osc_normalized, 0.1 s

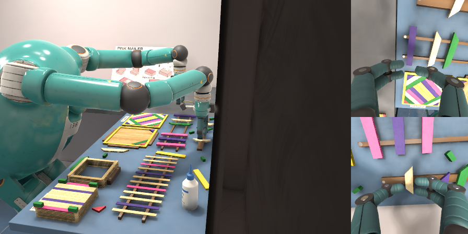R 627 -47 829, 1 1 -100, 20 98 1, 19, tips 0 -19 129, 12 18 131, -12 18 131. L 549 241 871, 0 0 -100, -14 -99 0, 20, tips 0 19 129, 12 -18 131, -12 -18 131. Base. Camera 522 -1040 1272, 1 94 -34, 100 -1 0

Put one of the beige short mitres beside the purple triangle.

[0.000, 0.000, 0.000, 0.000, 0.000, 0.000, 0.69, 0.000, 0.000, 0.000, 0.000, 0.000, 0.000, 0.000, 0.000, 0.000, 0.000, 0.000, 0.000, 0.000, 0.000, 0.000, 0.69, 0.000, 0.000, 0.000, 0.000, 0.000, 0.000, 0.000, 0.000, 0.000, 0.000, 0.000, 0.000]
